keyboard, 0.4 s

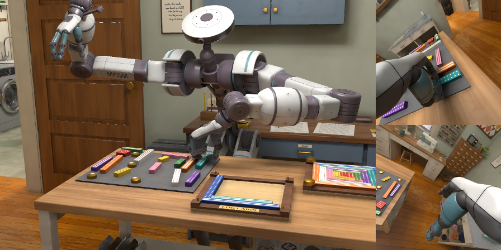R -489 125 1848, 0 100 0, -46 0 -89, 119, tips 21 -14 152, 30 130 154, 6 130 155. L 52 505 1580, -4 100 1, 97 4 -25, 5, tips 24 -39 133, 26 -75 135, 9 -54 83. Base. Camera 1383, 0 23 97, 100 1 0

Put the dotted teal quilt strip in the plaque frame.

L> r21 s1 x5 thumb 1 2 1 index 0 -2 2 middle 0 -2 -3
